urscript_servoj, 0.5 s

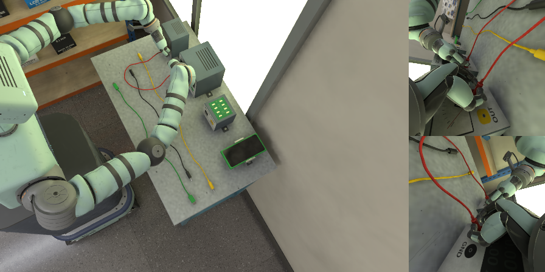R joints 79 10 -49 49 93 -62 -43, 622 111 838, 34 6 -94, -6 100 4, 0, tips 16 29 90, 16 47 92, 5 38 53. L joints 56 48 -32 73 113 -76 -59, 624 219 839, 37 -4 -93, 2 100 -4, 1, tips 17 -29 90, 16 -47 92, 5 -38 53. Torso joints 194. Base. Camera 311 -462 1971, 23 24 -94, 87 -48 9
servoj([1.3863, 0.1729, -0.8585, 0.8490, 1.6207, -1.0841, -0.7422]) # right
rq_move(254) # right
set_thumb([0.016, 0.029, 0.090]) # right
set_index([0.016, 0.047, 0.092]) # right
set_middle([0.005, 0.038, 0.053]) # right
servoj([0.9817, 0.8379, -0.5646, 1.2715, 1.9808, -1.3338, -1.0290]) # left
rq_move(252) # left
set_thumb([0.017, -0.029, 0.090]) # left
set_index([0.016, -0.047, 0.092]) # left
set_middle([0.005, -0.038, 0.053]) # left
set_torso([0.194])
set_base([0.000, 0.000, 0.0000])

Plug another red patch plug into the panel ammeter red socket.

servoj([1.3730, 0.1945, -0.8712, 0.9134, 1.5975, -1.0859, -0.6894]) # right
rq_move(255) # right
set_thumb([0.018, 0.051, 0.075]) # right
set_index([0.021, 0.026, 0.075]) # right
set_middle([0.005, 0.037, 0.053]) # right
servoj([0.9653, 0.8558, -0.5617, 1.3149, 1.9742, -1.3235, -1.0072]) # left
rq_move(255) # left
set_thumb([0.018, -0.050, 0.075]) # left
set_index([0.020, -0.025, 0.074]) # left
set_middle([0.005, -0.037, 0.053]) # left
set_base([0.000, 0.000, -0.0004])
